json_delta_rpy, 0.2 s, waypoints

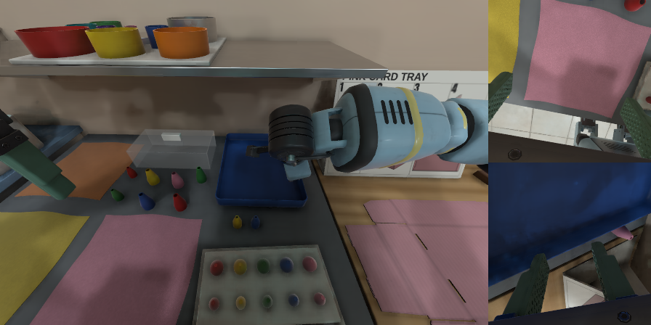R 540 -128 72, 50 -30 -81, 87 19 46, 44. L 327 283 237, 0 0 -100, 0 -100 0, 110. Base. Head 2 44. Camera 216 2 391, 72 2 -70, 3 -100 0

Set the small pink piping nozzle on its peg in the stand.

{"right": {"position": {"x": 26.8, "y": -1.1, "z": -1.6}, "rotation": {"roll": -0.4, "pitch": -0.6, "yaw": 0.1}}, "left": {"position": {"x": 0.1, "y": 0.0, "z": -0.3}}}
